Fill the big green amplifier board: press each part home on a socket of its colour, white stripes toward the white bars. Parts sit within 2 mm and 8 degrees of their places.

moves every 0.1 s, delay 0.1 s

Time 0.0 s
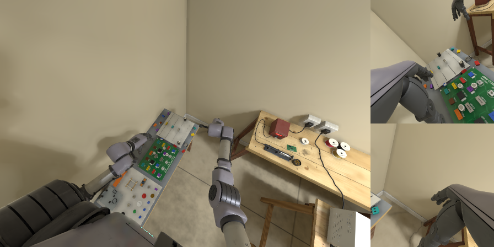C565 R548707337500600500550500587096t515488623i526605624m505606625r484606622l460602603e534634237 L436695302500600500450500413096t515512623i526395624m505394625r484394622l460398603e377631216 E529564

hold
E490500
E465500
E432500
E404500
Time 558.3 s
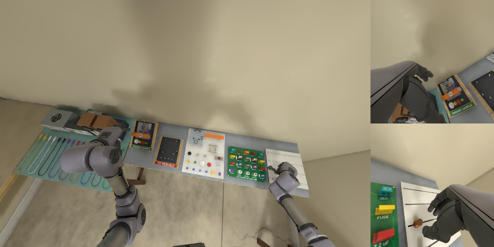C564 R653709270513599497580491560031t515523625i522569626m505569625r489540566l473538559e619623186 L430636295493600506495505400096t515512623i526395624m505394625r484394622l460398603e449648219 E494564

R500513499502506507500t500503500i500498500m500499500l500500501
R500513499501504504500t500499500i500501500m500501500r500500501
R499508500m500501500
R500503500500500501500t500499500i500501500
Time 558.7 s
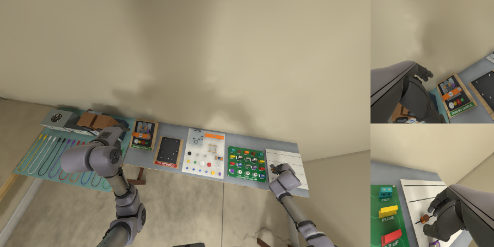C564 R652715270501600500586500551026t515526624i522567625m505567625r489540566l473538560e617625187 L430636295493600506495505400096t515512623i526395624m505394625r484394622l460398603e449648219 E494564

hold
hold
R504499502
R507500505500500499500
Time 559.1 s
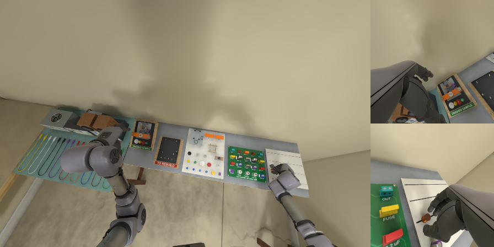C564 R652716270500600500586500551028t515525624i522568625m505568625r489540566l473538560e617625188 L430636295493600506495505400096t515512623i526395624m505394625r484394622l460398603e449648219 E494564

R506506505
R502512502
R500513500
R500511500
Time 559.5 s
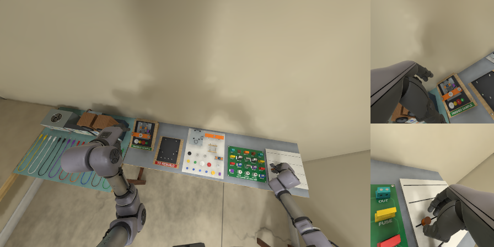C564 R655718272500600500586500551028t515525624i522568625m505568625r489540566l473538560e615628190 L430636295493600506495505400096t515512623i526395624m505394625r484394622l460398603e449648219 E494564

R500506500
hold
hold
hold
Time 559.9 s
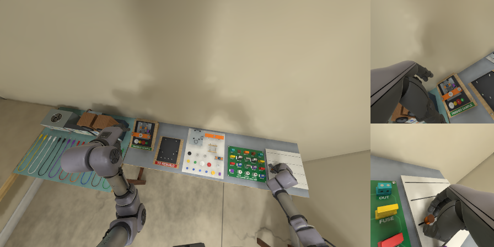C564 R655721271500600500586500551028t515525624i522568625m505568625r489540566l473538560e613630192 L430636295493600506495505400096t515512623i526395624m505394625r484394622l460398603e449648219 E494564

Rt500503500i500497500m500497500
Rt500505500i500496500m500496500
Ri500495500m500496500
Rt500504500i500495500m500496500
Rt500504500i500495500m500496500
Ri500495500m500496500
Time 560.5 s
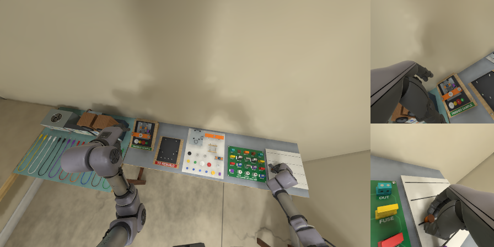C564 R655721271500600500586500551018t515530624i522563625m505564625r489540566l473538560e613630192 L430636295493600506495505400096t515512623i526395624m505394625r484394622l460398603e449648219 E494564

Rt500504500i500495500m500496500
Rt500499500i500500499m500496500
Ri500501500m500495500
R500501500t501506498i500496499m500499499r500500499l500500499
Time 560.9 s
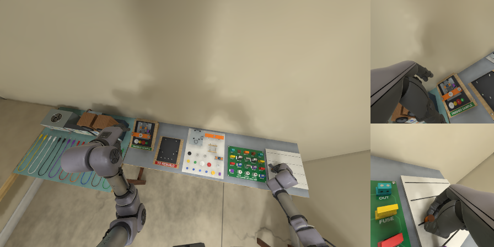C564 R655721271500600500586500551014t515531625i522560625m505559625r489540566l473538560e613630192 L430636295493600506495505400096t515512623i526395624m505394625r484394622l460398603e449648219 E494564

Rt501514496i499492498m500498498r500500497l500500498
Rt501513497i499493498l500500497
R500496500t501512497m500496498r500500497
R500490500t502512497i499492498m500495498r500500497l500500498
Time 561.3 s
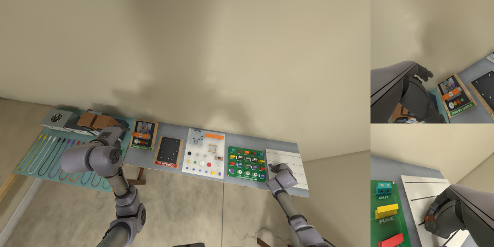C564 R655721271500600500586500551011t515533624i522559625m505559625r489540564l473538557e613630192 L430636295493600506495505400096t515512623i526395624m505394625r484394622l460398603e449648219 E494564

R500483500r500500497l500500498
R499477501t501513496r500500497l500500498
R495475503r500500497l500500498
R489477507i499491497l500501498
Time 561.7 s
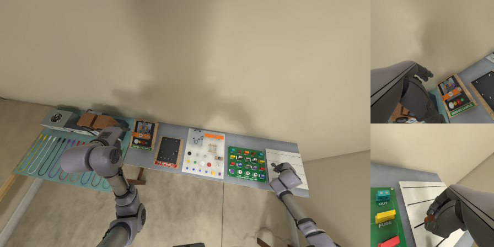C564 R654711272501600500586499551011t514533624i521559626m505559625r489540559l473538555e620623188 L430636295493600506495505400096t515512623i526395624m505394625r484394622l460398603e449648219 E494564

R481482512t502514496m500494498r500501497l500501498
R473487517t502515495l500501498
R466491521l500501498
R461494523m500494497r500502499
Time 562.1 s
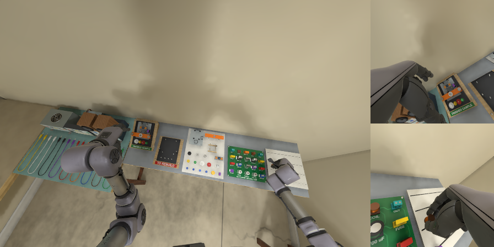C564 R644705278501600500586499551010t514534624i521559626m505558625r488541557l473539552e619624189 L430636295493600506495505400096t515512623i526395624m505394625r484394622l460398603e449648219 E494564

R459496525
R458498525
R458500525
R457501526
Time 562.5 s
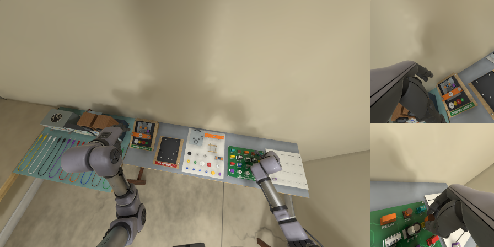C564 R624704290500600500586500551010t514534624i521559626m505558625r488543556l472539551e599640196 L430636295493600506495505400096t515512623i526395624m505394625r484394622l460398603e450648219 E494564

R460503525
R463505522
R468508519
R475510515500501500500
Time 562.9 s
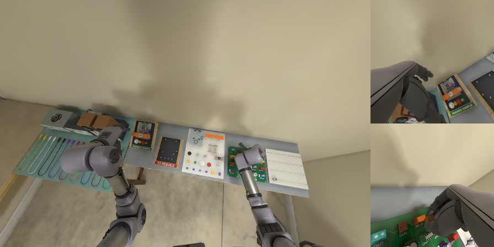C564 R609705299501600500586500551010t514534624i521559626m505558625r488543556l472539551e584647204 L430636295493600506495505400096t515512623i526395624m505394625r484394622l460398603e450648219 E494564

R483514510
R490518506
R496519503
R499517501
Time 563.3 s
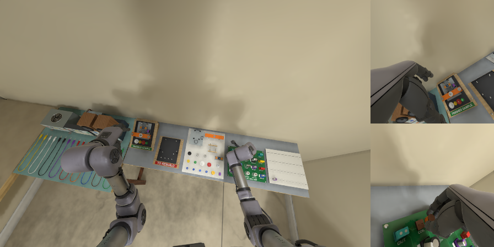C564 R599715304501600500586500550010t514534624i521559626m505558625r488543556l472539551e571652211 L426639295493600506495505400096t515512623i526395624m505394625r484394622l460398603e446651219 E494564

R500511500
R500504499
Ri499490496l500501499
Rt503514495
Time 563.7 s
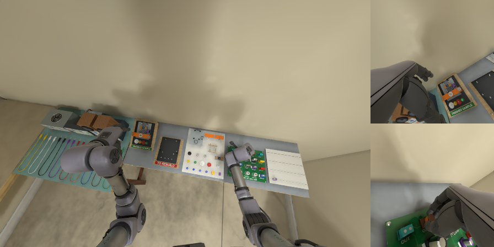C564 R598719304501600500586500550010t514534624i521559626m505558625r488543556l472540551e570652212 L426639295493600506495505400096t515512623i526395624m505394625r484394622l460398603e446651219 E494564

hold
R500500500501497499500t504526490i499485494m500489495r500500501l500500501
R499501500503492497500t506540479i498477489m500482490r500499501
R499501499504490497500t507547471i498473486m500479487
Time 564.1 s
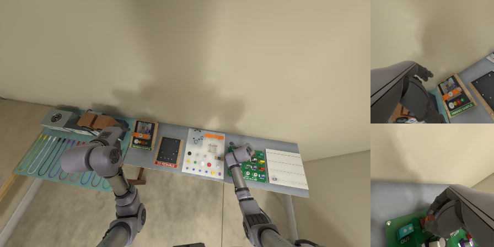C564 R598719304502600501585498553009t515534624i521559625m505558625r488543556l472540551e570652211 L427639295493600506495505400096t515512623i526395624m505394625r484394622l460398603e446651219 E494564

R498502498504489497500i498471486m500478487
R499501499504491497500t508546471i498471485m500477486r500501499
Rt508543474i498473486m500478487l500500499
Rt507537481i498476489m500481490
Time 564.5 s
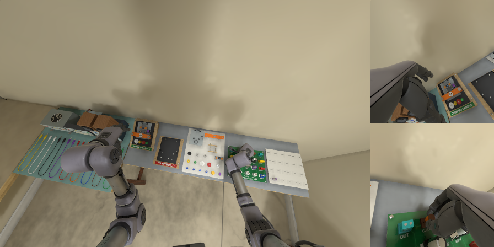C564 R601717303506600507576491564008t514535623i521559626m505558625r488543556l472540551e574649205 L430636294493600506495505400096t515512623i526395624m505394625r484394622l460398603e449648219 E494564

Rt507536481i498477489
hold
R500500500499500501500
R500501501
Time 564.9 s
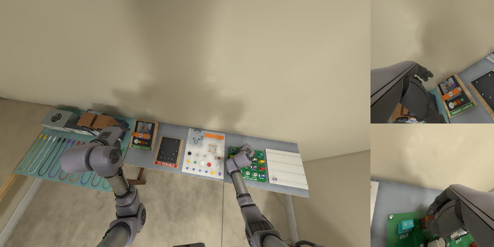C564 R601717303505600507576492564008t514535624i521559626m505558625r488543556l472540551e575649205 L430636295493600506495505400096t515512623i526395624m505394625r484394622l460398603e449648219 E494564

R500501501499500500500
R499502500
R499503500
R500504500
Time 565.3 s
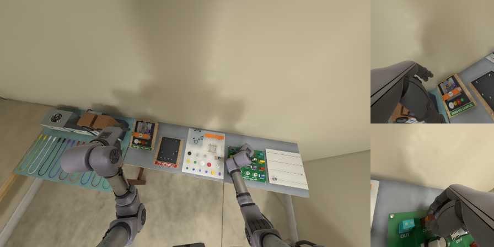C564 R601717303505600506576492564008t514535624i521559626m505558625r488543556l472540551e574649205 L430636295493600506495505400096t515512623i526395624m505394625r484394622l460398603e449648219 E494564

R500504499
R500506498
R499509498t508541477i498474487m500479488
R499509498t508545473i498471485m500477486
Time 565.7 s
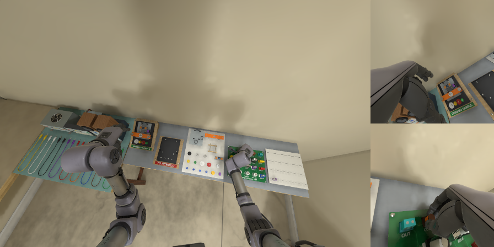C564 R601719303505600506576492564008t515535624i521559626m505558625r488543556l472540551e574649206 L430636295493600506495505400096t515512623i526395624m505394625r484394622l460398603e449648219 E494564

R499510497t509548468i497469483m500475484
Rt509549466i498471484
hold
hold
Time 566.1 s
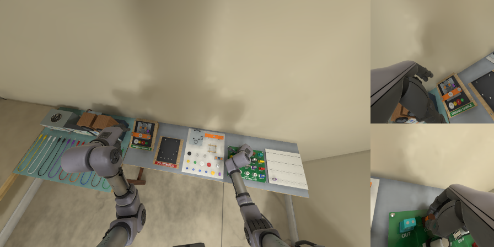C564 R601719303506600506576492564008t515536623i521558625m505558625r488543556l472540551e574649206 L430636295493600506495505400096t515512623i526395624m505394625r484394622l460398603e449648218 E494564

R498511496
R498512496
R498514496
R498514495
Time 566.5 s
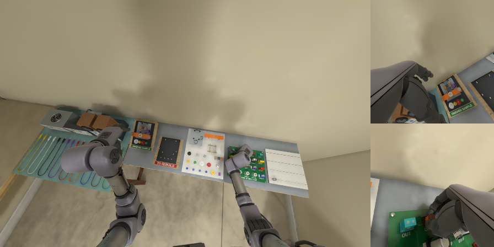C564 R601719303506600507576491564008t515536623i521559625m505558625r488543556l472540551e573649206 L430636295493600506495505400096t515512623i526395624m505394625r484394622l460398603e449648218 E494564

R498516495
R498517495
R497517494
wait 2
R498513495
R498510496
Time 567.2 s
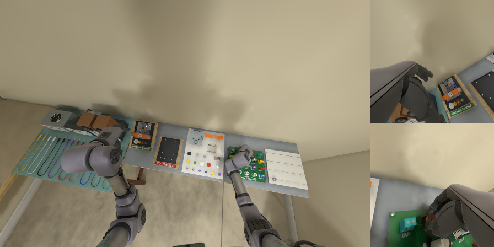C564 R601720303506600507576490564008t515536623i521558625m505558624r488543556l472540551e573649205 L430636295493600506495506400096t515512623i526395624m505394625r484394622l460398603e449648218 E494564

R499507497
R500503498
R500500499
R500497500499500501500
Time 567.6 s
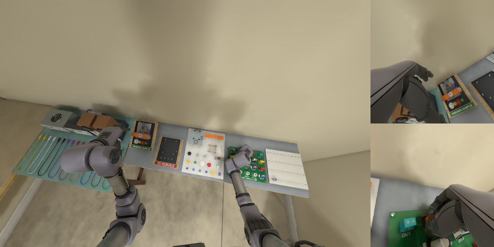C564 R601719303505600506576492564008t515536623i521559625m505558625r488543556l472540551e574649206 L430636295493600506495505400096t515512623i526395624m505394625r484394622l460398603e449648219 E494564

R501497501
hold
hold
hold
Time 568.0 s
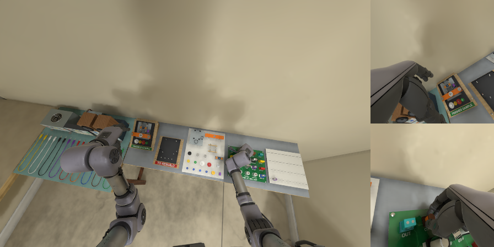C564 R598722304505600505576493564008t515536623i521559625m505558625r488543556l472540551e571652207 L426638295493600506495505400096t515512623i526395624m505394625r484394622l460398603e446651219 E494564

Rt504528488i499484494m500486493
R500497500t500501500i500499500m500499500
Rt500499500i500501500m500501500
R500498500
Rt500501499i500500499m500501499
Rt500500499i500501499
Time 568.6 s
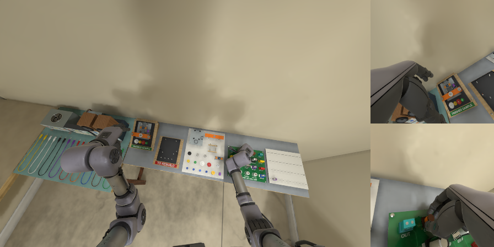C564 R601718303505600506576493564013t514533624i522561626m505560626r488543556l472540551e574649206 L430636295493600506495505400096t515512623i526395624m505394625r484394622l460398603e449648219 E494564

Rt500496499i500504499m500504499
Rt500492500i501508500m500509500r500498504l500499504
Rt501494501i501506500m500507500r500499505l501497505
Ri500502500m500503500r500499505l501498506
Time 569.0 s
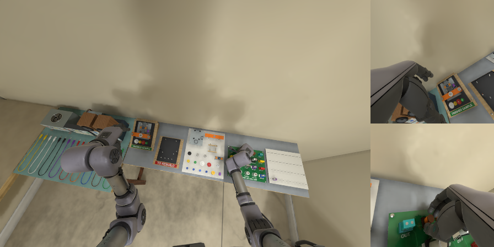C564 R601718303505600505576493564025t514527623i522567625m505567625r488542558l472539553e574649206 L430636295493600506495505400096t515512623i526395624m505394625r484394622l460398603e449648219 E494564

R500497500t500500501m500499500r500499505l500499505
R500489500r500499505
R502482499r500499504l500500502
R504477496499501500500
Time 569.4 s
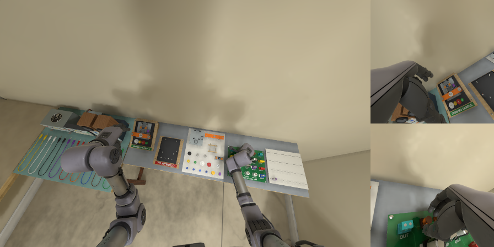C564 R598718304505600506576493564027t515526624i522567625m505567625r489541565l473538559e572652206 L426639295493600506495505400096t515512623i526395624m505394625r484394622l460398603e446651219 E494564

R509478491499502500500
R517482484499502501500
R525487476499503501500
R532491469499503501500
